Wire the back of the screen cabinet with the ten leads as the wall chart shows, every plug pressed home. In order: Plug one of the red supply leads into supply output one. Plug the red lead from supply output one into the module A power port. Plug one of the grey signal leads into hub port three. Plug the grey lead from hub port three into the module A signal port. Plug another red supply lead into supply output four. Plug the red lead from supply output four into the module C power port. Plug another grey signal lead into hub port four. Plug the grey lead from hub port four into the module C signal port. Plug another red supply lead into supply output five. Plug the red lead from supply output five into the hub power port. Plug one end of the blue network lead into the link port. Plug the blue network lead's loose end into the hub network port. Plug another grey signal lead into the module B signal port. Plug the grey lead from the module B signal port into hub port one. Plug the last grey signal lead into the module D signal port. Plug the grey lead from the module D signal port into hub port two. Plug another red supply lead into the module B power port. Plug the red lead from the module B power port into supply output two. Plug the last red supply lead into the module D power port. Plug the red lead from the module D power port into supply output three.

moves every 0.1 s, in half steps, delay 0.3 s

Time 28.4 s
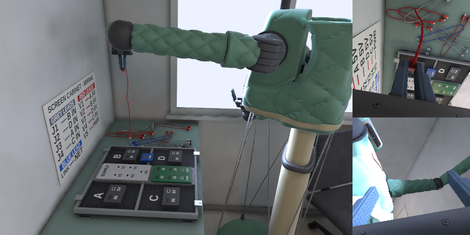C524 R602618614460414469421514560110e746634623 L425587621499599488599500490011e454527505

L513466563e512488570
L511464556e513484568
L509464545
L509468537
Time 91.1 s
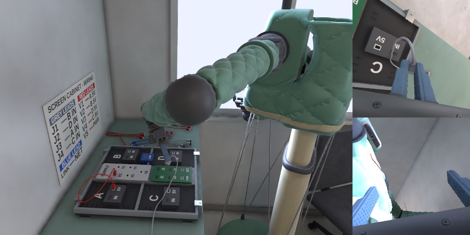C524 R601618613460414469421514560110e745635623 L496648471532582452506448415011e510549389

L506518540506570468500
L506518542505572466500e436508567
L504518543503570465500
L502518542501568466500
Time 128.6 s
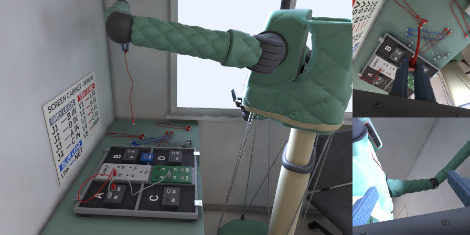C524 R601618614460414469421514560110e746634623 L433562613504599491594500535011e455519495

L507468489504488505500
L510460480505486507500
L512460468505484507500
L512462456505484507500
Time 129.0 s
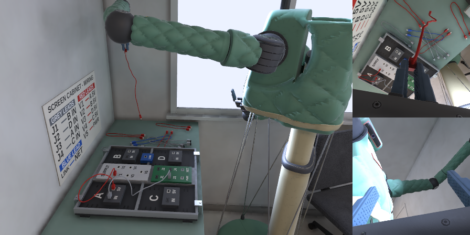C524 R601618614460414469421515560110e746634623 L433561613503600491593500537011e455519494

L513464447505482507500
L514462436505480507500
L515464427507478508500e512486432
L516466418507476508500e517488420
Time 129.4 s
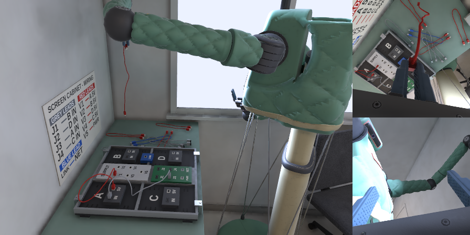C524 R602618614460414469421514560110e746634623 L435552606498600495588504548011e456516487

L521464408507472508500e522492410
L523468401507468508500e525500407
L522472393509466507500e530506398
L524484381509462507500e538512385
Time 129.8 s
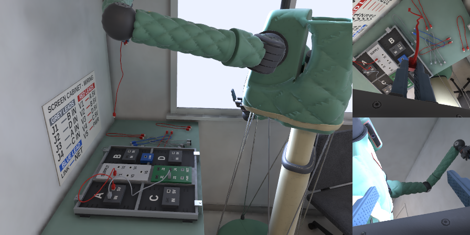C524 R601618614460414468421514560110e746634623 L438546591493600499578506562011e459513471

L527498378508458506500e543522386
L526504374508452504500e549526385
L525506377510450503500e555530385
L524506381510448503500e558534393
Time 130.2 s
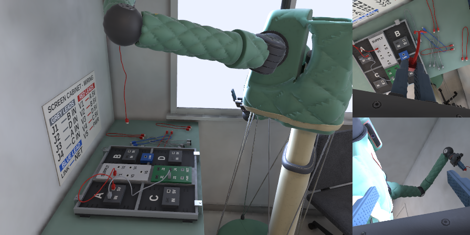C524 R601618613460414468421514560110e746634623 L442542569487599503560506580011e466514449

L524504380511442502500e566534392
L519504385513440502500e571532399
L516504388515436501500
L514504389515434501500
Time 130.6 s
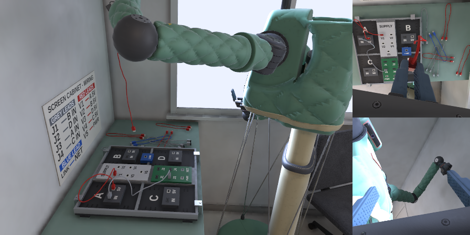C524 R601618613460414468421514560110e745635623 L447544543483598504527500596011e478520424

L509502391515434501500
L502500389516432499500
L497500389518430498500
L492500386520426497500
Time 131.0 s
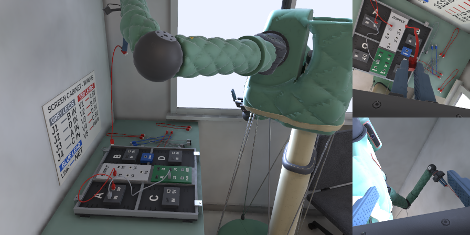C524 R601618613460414468421514560110e745635623 L450545519479598507481489598011e494527403

L487498384520426497500
L483498377520426495500
L479498374520426495500
L477496373520428495500e579540460
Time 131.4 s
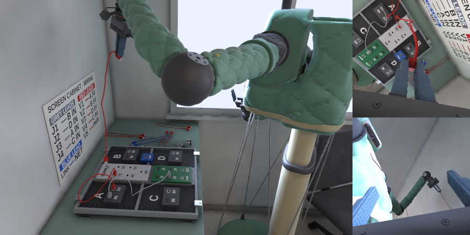C524 R601618613460414468421514560110e745635623 L448545499477597509441479578011e511536388

L477496373520430495500e572542464
L477496373520432495500e568536470
L478500376519436493500e563534474
L482510388514442493500e554528479
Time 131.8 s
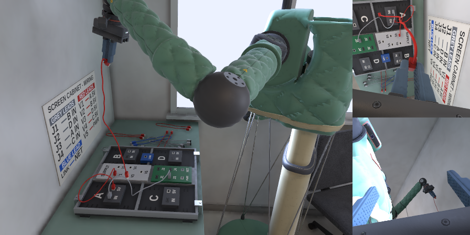C524 R601618613460414468421514560110e745635623 L443546469476596511408473528011e528544378

L484524393513444489500e545524484
L488536405510450486500
L491544412507454485500
L493550424504460486500
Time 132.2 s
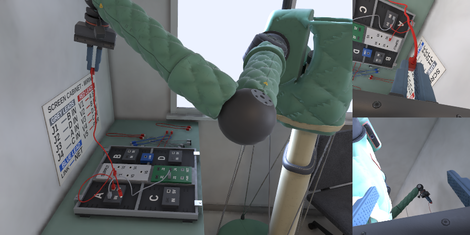C524 R601618613460414468422514560110e745635623 L438548444475596512404478482011e541551373

L496552434503464484500
L496552446501468485500e512510498
L498550458499470485500e508504497
L496548472497474486500e502500499
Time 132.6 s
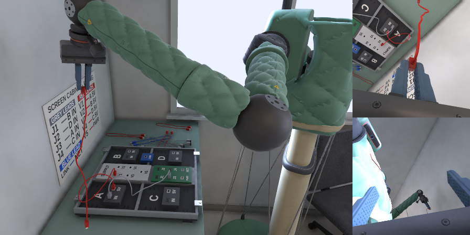C524 R601618613460414468421514560110e745635623 L436558427482598511413490452011e548554370

L500548481497480486500
L499526492497488492500
hold
hold
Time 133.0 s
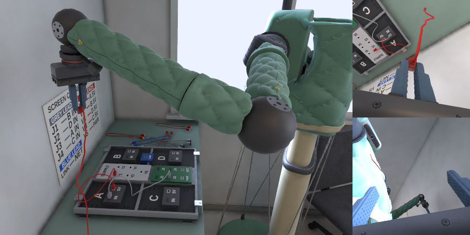C524 R601617613460414468421514560110e745635623 L435569418491599508424499435011e550554370

hold
hold
hold
L501496504
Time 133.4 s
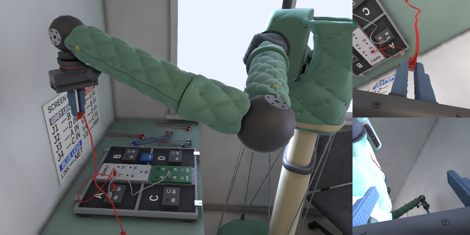C524 R601618613460414469421514560110e745635623 L434572418493600507426500432011e549554370

hold
hold
L503496503
hold
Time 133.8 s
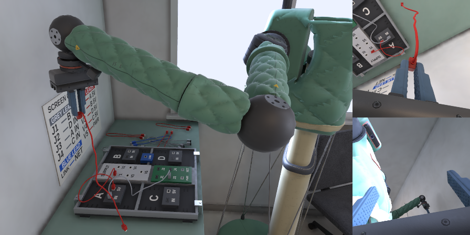C524 R601618613460414468421514560110e745635623 L434572418493600507426500433011e549554370

hold
hold
L504522501
L505552502
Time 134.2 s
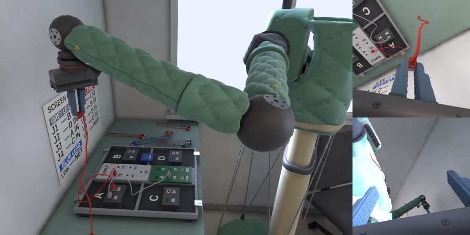C524 R601618613460414468421514560110e745635623 L434572418493600507426500433011e549554370

L506572504
L506578511e514510497
L505588528
L505586545501502502500
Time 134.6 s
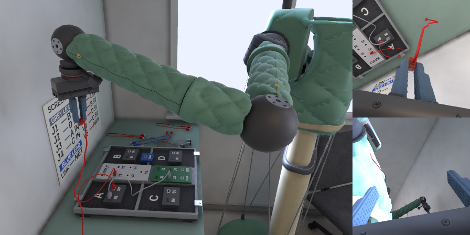C524 R601618613460414468421514560110e745635623 L434579419494600507426500433011e550554369

L503578552496514512500
L501558546488528525500e516508497
L500544542480544541500
L499534540475558551500
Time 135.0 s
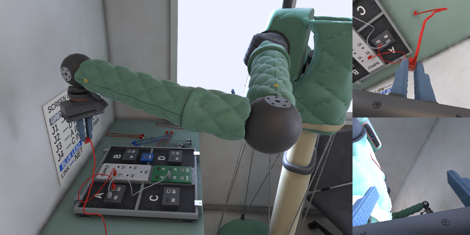C524 R601618613460414468422514560110e745634623 L434597425493600507425499434011e552554369

L500530542472568552500e553512488
L499528547470572553500
L497528547467572550500
L498530549464574549500e542500492
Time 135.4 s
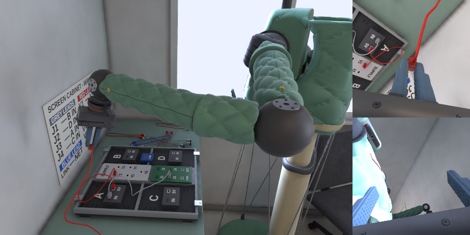C524 R601618613460414468421514560110e745634623 L434607433465594499413467464011e558555368

L501530551461576545500e534500494
L501530551459576542500e522496497
L503528550457574540500
L505528551457574540500
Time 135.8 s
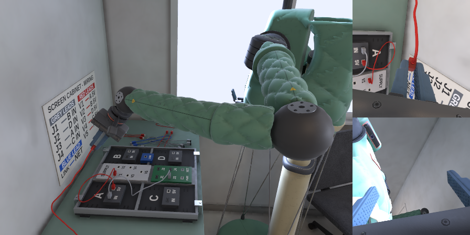C524 R602617613460414468421514560110e745635623 L433614443436577504425437520011e566556366

L508526552458574538500
L508526552458574538500
L508528552457574540500
L510526554457574540500
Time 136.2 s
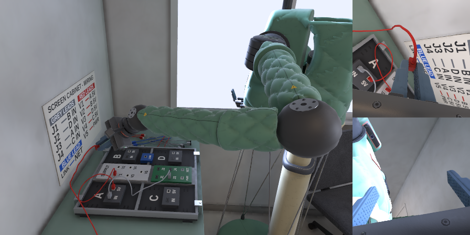C524 R601617613460414468421514560110e745635623 L433620454423560521468435569011e569554365

L510526554459574540500
L512526553461574541500
L514526552461576541500
L516526552461574541500
